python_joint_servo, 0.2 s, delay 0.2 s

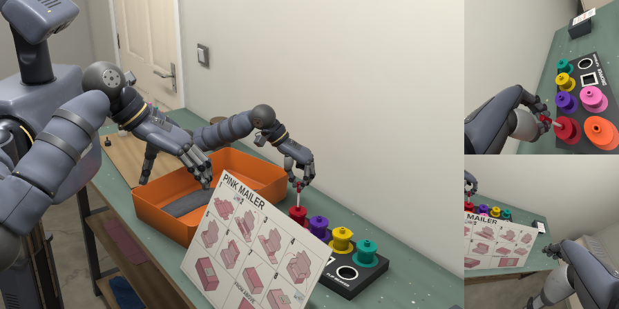R joints 89 54 -50 122 -99 100 -132, 459 -200 1321, 0 0 -100, 97 26 0, 96, tips 15 -12 123, 21 106 124, 4 106 125, -13 107 122, -28 104 102. L joints 34 30 -14 95 29 -82 11, 628 304 1055, 4 2 -100, -100 6 -4, 4, tips 15 -36 124, 24 -55 125, 6 -56 126, -11 -43 56, -22 -42 51. Torso joints 832. Base. Camera 792 -974 1783, -24 86 -44, 96 26 -2
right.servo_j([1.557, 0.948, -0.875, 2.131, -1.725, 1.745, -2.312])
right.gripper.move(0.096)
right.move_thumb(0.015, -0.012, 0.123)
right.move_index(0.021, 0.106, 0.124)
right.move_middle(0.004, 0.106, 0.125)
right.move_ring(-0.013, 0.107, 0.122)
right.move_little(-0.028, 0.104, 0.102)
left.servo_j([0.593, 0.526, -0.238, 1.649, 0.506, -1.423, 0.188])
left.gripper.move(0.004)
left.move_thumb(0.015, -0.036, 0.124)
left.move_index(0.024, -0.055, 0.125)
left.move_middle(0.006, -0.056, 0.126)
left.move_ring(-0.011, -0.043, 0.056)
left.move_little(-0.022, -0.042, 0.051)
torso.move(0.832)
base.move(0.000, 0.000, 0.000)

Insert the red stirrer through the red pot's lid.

left.servo_j([0.545, 0.517, -0.244, 1.620, 0.487, -1.350, 0.181])
left.gripper.move(0.000)
left.move_thumb(0.016, -0.047, 0.121)
left.move_index(0.023, -0.050, 0.123)
left.move_middle(0.006, -0.050, 0.123)
left.move_ring(-0.011, -0.043, 0.055)
left.move_little(-0.021, -0.041, 0.051)
